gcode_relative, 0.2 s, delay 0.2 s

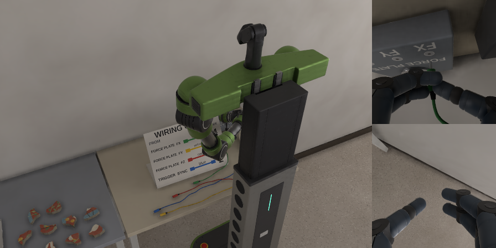R 511 -653 4, 22 -22 -95, 44 -85 30, 21, tips 0 -20 146, 12 19 147, -12 19 147. L 530 -207 83, 75 -17 -64, 35 92 16, 0, tips 0 7 128, 12 1 128, -12 -12 132. Base. Camera -890 757 1487, 68 -35 -65, -48 -88 -3

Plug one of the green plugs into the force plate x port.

T1 G91 G1 X0.0 Y0.0 Z0.0 A0.0 B0.0 C0.0 S22.5
T2 G91 G1 X0.2 Y0.3 Z-3.0
